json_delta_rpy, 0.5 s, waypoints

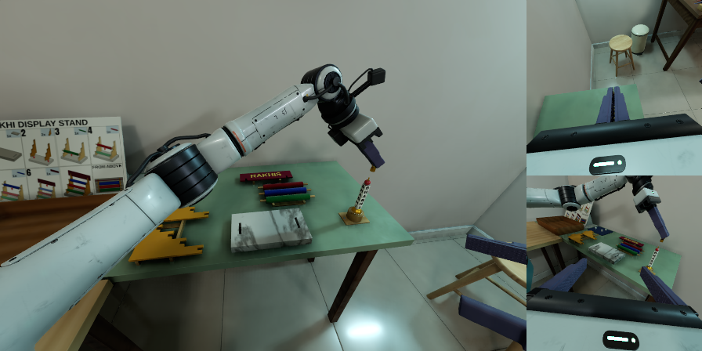R 359 -233 184, 51 80 -33, 84 -55 -4, 128. L 626 -165 210, 27 -67 -70, -93 -37 0, 3. Base. Head 14 33. Camera 156 22 431, 81 20 -54, 24 -97 0

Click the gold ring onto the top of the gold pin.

{"left": {"position": {"x": -0.8, "y": 1.5, "z": -31.2}, "grip": 0.00}, "head": {"pan": -0.1, "tilt": 0.0}}
